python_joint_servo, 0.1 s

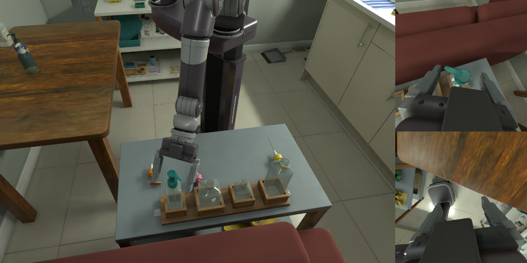R joints 37 18 6 113 0 43 -37, 345 -406 369, 0 0 -100, 0 -100 0, 94. L joints 29 50 31 81 0 -25 0, 547 453 170, 60 33 -73, 48 -88 0, 94. Torso joints 823. Camera 765 790 789, -48 -51 -72, -73 68 0
right.servo_j([0.654, 0.319, 0.106, 1.964, 0.000, 0.754, -0.654])
right.gripper.move(0.094)
left.servo_j([0.499, 0.865, 0.541, 1.418, -0.004, -0.437, 0.000])
left.gripper.move(0.094)
torso.move(0.823)

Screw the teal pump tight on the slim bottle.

left.servo_j([0.501, 0.905, 0.415, 1.341, -0.038, -0.040, 0.032])
